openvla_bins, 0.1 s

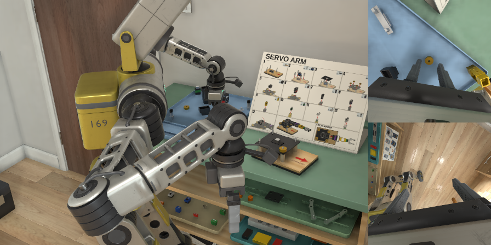R 95 183 991, 6 88 46, 9 46 -88, 110. L 128 -26 1811, 6 88 46, -19 47 -86, 40. Base. Camera 876, -6 -88 -46

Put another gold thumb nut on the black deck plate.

128 128 128 128 128 128 255 128 129 129 128 128 128 94 128 128 128
